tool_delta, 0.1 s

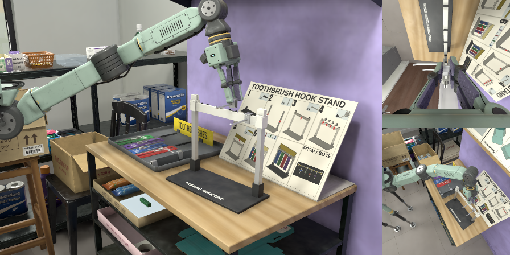R 115 228 1048, 22 95 -22, 72 -1 69, 14. Base. Camera 1350, 0 29 96, 100 0 0

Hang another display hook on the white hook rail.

R500500500500500500486 B500500500
